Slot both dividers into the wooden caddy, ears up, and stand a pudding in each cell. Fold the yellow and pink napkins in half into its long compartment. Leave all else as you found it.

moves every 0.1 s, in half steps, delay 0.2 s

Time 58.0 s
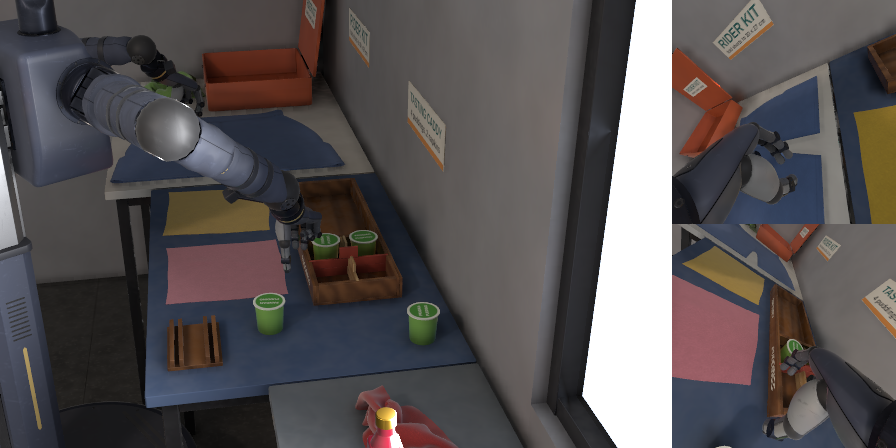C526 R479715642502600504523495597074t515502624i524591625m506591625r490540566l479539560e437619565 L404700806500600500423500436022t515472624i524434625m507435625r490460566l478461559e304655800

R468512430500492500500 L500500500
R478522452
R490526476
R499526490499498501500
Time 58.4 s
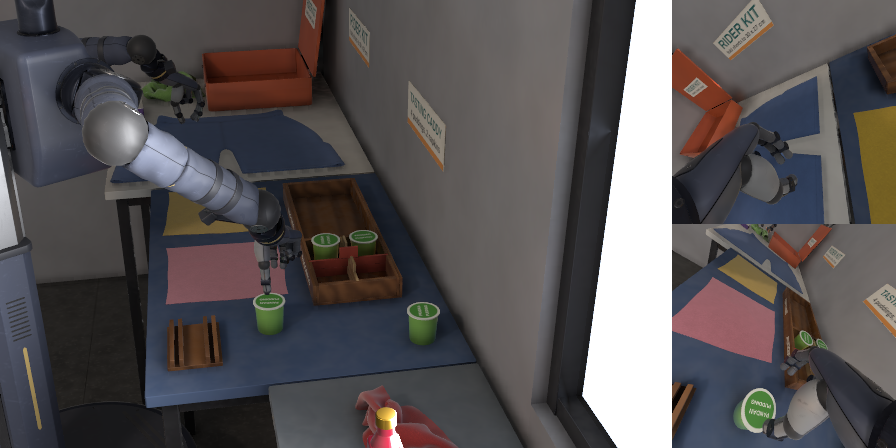C526 R470716623502600505517495598074t515502624i524591625m506591625r490540566l479539560e420619559 L404700806501600500423500436022t515472624i524434625m507435625r490460566l478461559e304655800

R501516499
R499504499
hold
hold
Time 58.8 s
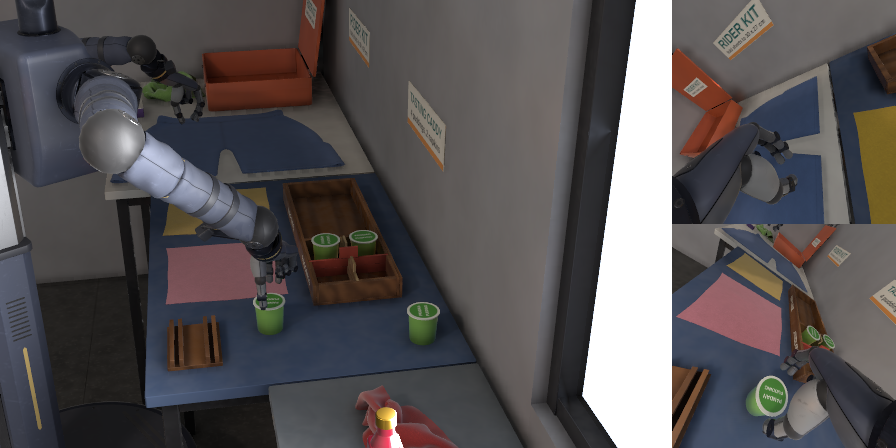C526 R469721620501600505516495599074t515502624i524591625m506591625r490540566l479539560e420622558 L404700806500600500423500436022t515472624i524434625m507435625r490460566l478461559e304655800

hold
R501500501 L500500500
R501506501
R500514503500502500500
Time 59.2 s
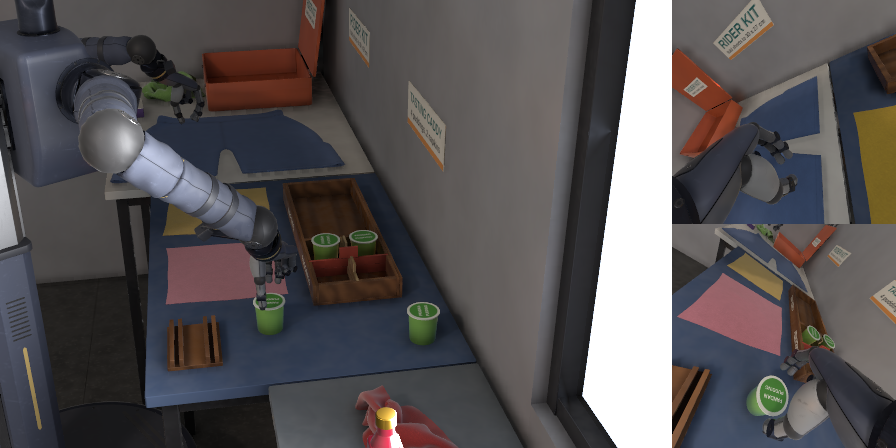C526 R469721619501600505516495599074t515502624i524591625m506591625r490540566l479539560e420621558 L404700806500600500423500436022t515472624i524434625m507435625r490460566l478461559e304655800

R500524503
R500536500
R500536500
R500530500
